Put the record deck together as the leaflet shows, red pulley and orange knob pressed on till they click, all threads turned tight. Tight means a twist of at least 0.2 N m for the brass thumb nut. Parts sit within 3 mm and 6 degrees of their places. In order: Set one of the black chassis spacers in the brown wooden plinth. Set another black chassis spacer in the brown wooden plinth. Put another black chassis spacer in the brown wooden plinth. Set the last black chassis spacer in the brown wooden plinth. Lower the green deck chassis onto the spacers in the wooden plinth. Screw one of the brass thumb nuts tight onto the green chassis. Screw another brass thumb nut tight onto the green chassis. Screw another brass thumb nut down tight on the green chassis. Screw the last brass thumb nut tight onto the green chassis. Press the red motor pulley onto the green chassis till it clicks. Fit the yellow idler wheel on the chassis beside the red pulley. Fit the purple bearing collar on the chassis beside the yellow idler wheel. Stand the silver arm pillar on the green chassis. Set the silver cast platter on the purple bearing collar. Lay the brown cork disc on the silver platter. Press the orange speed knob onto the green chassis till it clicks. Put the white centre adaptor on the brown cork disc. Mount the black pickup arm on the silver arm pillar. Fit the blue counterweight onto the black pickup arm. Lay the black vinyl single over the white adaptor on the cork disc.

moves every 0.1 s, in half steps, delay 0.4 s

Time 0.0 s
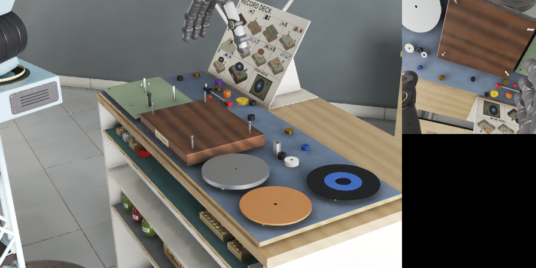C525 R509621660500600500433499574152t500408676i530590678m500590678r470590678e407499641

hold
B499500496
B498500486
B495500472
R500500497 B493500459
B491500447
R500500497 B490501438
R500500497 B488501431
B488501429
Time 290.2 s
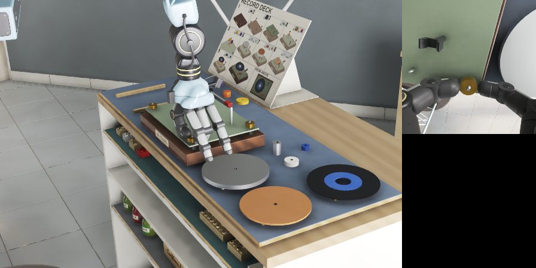C525 R490680626500600500565500424024t500475657i530614665m500522658r470616664e461498624

R500500500500554500500t500521489i500494505m500470481r500495504
R500500500500594500500t500523486m500467477r500491507
R501498498500612500500t500519489i500492506m500470481r500492506
R500498497500614500500t500513494i500497502m500479489r500497502
R500498497500612500500t500503499i500502498m500494498r500503498
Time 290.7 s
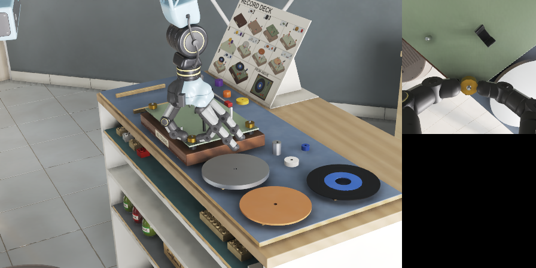C525 R490680626500600500593500464020t500477657i530622659m500520658r470622659e460498618

R500500497500598500500t500499500i500505496m500500499r500505496
R501502498500558500500m500501500r500504497
R500502500499506502500t500499499
R500502500499446502500m500501500
R500502500500404500500
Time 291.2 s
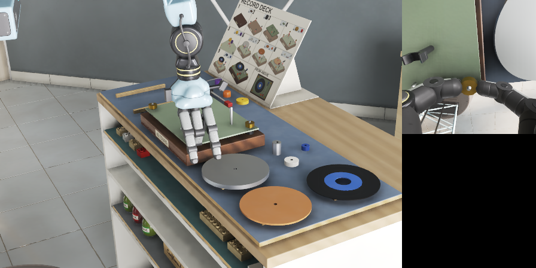C525 R490680627500600500521500402019t500478657i530616664m500520659r470617663e461498627

R498500499500388500500e494502459
R498500499500386500500m500500499
R500500500502384501500
R500500500502400501500t500500501i500506495m500499501r500505496
R500500500500444500500t500501501m500500501
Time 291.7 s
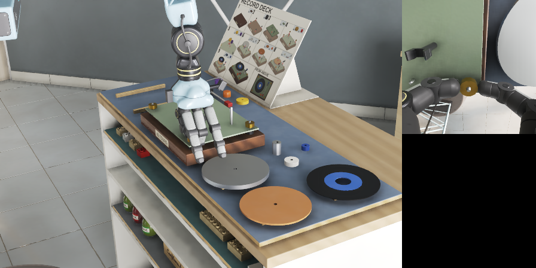C525 R490681627500600500539500408023t500475657i530619662m500522659r470620661e461498627

R500500500500482500500t500511496i500501500m500484493r500499500
Rt500521489i500494505m500470481r500495504
R500500500t500525484m500464473r500492506
Rt500524485i500490508m500465475r500492506
Rt500525485i500494504m500464475r500492506
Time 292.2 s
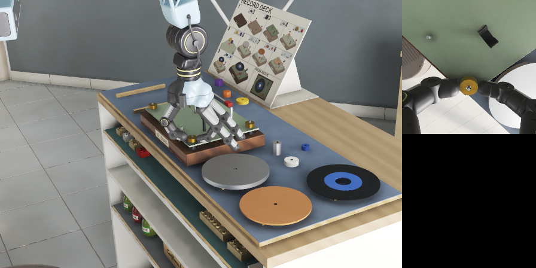C525 R490681626500600500596500472023t500475657i530623658m500522659r470623658e460499618

Rt500522488i500496503m500468480r500492505
Rm500467479r500492505
R502498501500508500500t500524485m500464475r500492505
R502498501500526500500m500463474r500492505
R502498501500542500500r500492505
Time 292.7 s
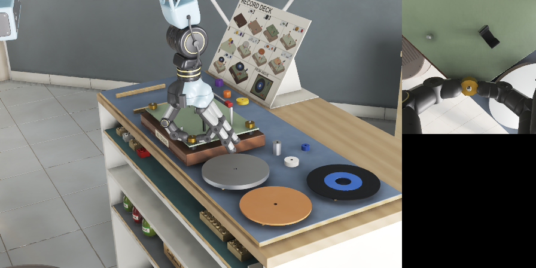C525 R490681626500600500596500471018t500478657i530608670m500520658r470612667e460499618

R502498501500548500500r500493504
R502498501500550500500
R502498501500550500500
R502498501500550500500
R502498501500552500500
